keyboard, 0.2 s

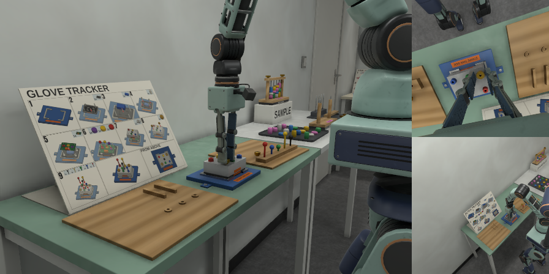R 57 246 903, 1 100 -2, -58 -1 -81, 27. Base. Camera 1147, 0 22 98, 100 -1 0

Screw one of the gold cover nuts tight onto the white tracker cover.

> d1 r1 q22
